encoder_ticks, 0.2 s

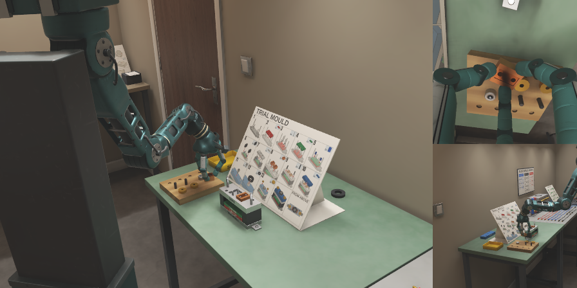R joints 7 22 79 -32 -77 -125, 531 -109 85, -1 0 -100, -48 88 0, 29, tips 0 -21 151, 21 12 152, -20 12 152. Torso joints 831. Base. Camera -685 -498 746, 88 26 -39, 25 -97 -7
2122,2298,2941,1679,1169,628,29,0,-21,151,21,12,152,-20,12,152,831,0,0,2048

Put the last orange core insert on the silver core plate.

2122,2304,2928,1678,1173,631,15,0,-12,148,3,6,144,-1,5,143,831,-38,0,2045
